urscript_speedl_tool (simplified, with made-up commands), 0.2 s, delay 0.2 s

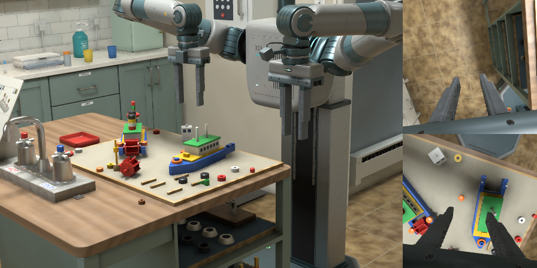R -47 421 1876, 0 100 -1, 80 0 -60, 66. L 208 400 1411, 0 100 0, -65 0 76, 40. Base. Camera 611, -1 27 96, 100 3 0

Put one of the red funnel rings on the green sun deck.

right: speedl(in_tool([0.111, -0.208, 0.071, 0.00, -0.01, -0.05]), a=5)
right: rq_move(124)
left: speedl(in_tool([0.000, -0.002, 0.001, 0.00, 0.00, 0.00]), a=5)
left: rq_move(176)
set_base([0.000, 0.000, 0.00])
